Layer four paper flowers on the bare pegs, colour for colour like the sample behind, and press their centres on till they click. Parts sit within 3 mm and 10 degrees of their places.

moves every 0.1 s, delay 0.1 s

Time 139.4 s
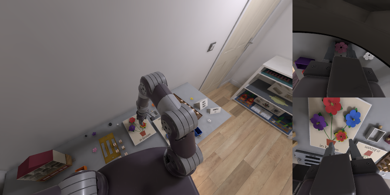C550 R499687349500600500549500587049e512566325 L329712197500600500440500580038e379610216 E483550

hold
hold
hold
R511500506 L502487500
R522500513 L502472500500502500500
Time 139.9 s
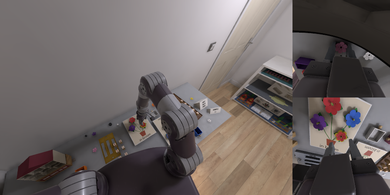C550 R501687350500600500549500587049e514566326 L330711198500600500440500580036e380608216 E483550

R532499519 L505458504499508501500
R538499524 L511453509500513500500
R541500526 L521459519500516499500
R541500526 L529472529500517499500
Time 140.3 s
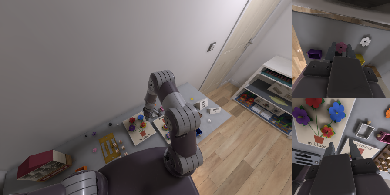C550 R516687360499600500549501587049e524567331 L334693201499600500455500589035e383588219 E483550

R542500526 L535484536500517499500
R542500526 L538494539500517499500
R542499526 L539498540501517499500
R542499526 L539499540501517499500
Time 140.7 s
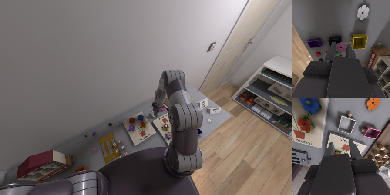C550 R534687370500600499549501587049e536570336 L349689217499600500479500598035e389574227 E483550

R542499526 L538499539501517500500
R541500526 L538499540500517500500
R539500525501500500500 L538499540500517499500
R536500523 L537499541501517499500
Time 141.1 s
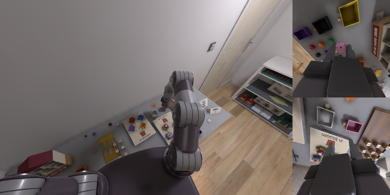C550 R551687381499600500549501587049e547575339 L366689234499600499504501600035e394567237 E483550

R529499518 L536499542501517499500
R521499512 L535499542501517499500
R511499506 L535499542501516499500
L535500543501517500500
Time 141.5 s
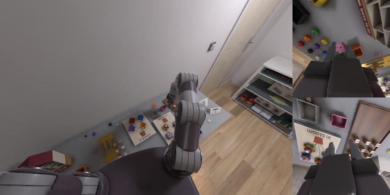C550 R560687387500600500549500587049e552578341 L381688252500600499528501596035e400563249 E483550

L533500543501517500500
L533499544500516499500
L532498545500511499500
L532499545501506500500
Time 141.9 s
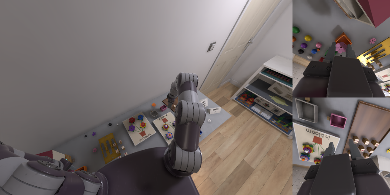C550 R561687387500600500549500587049e552578341 L395688271500600499548501588035e408562264 E483550

L532500545
L531499546e524500534
Re500501501 L530499547e527502531
L530499547501500499500
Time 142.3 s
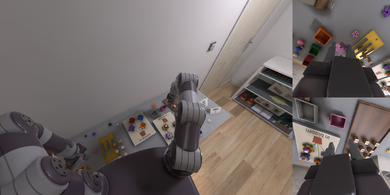C550 R561686387500600500549500587049e552578341 L408687290499600499550501587035e419561278 E483550

L530499547
L529499547
L528499547
R500499499 L528499547
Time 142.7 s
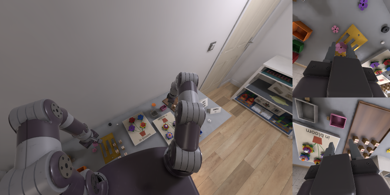C550 R560686387500600500549500587049e552578341 L421687310499600499550501587035e429563290 E483550

L526499545
L523498541
L518498533
L514499524
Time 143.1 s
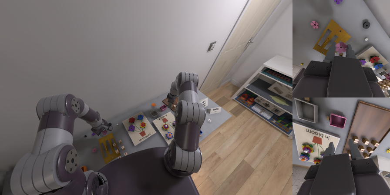C550 R560686387500600500549500587049e552578340 L430686327499600499550501587035e437566297 E483550

L507500512
L502499503
L500499500
hold
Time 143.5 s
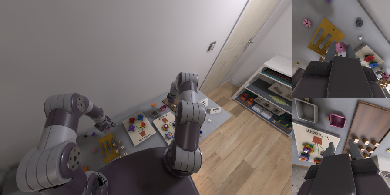C550 R561686387500600500549500587049e552578340 L433686330500600500550500587035e438566299 E483550

hold
hold
R499499499 L499500498
R498499498 L498500498
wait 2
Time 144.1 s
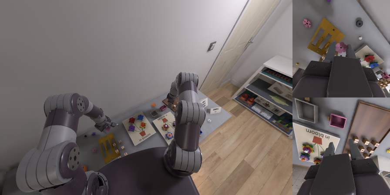C550 R560686386500600500549500587049e552578340 L432687330500600500550500587035e438567299 E483550

hold
B501498500
B503490500
R500499500 L500499499 B505479500
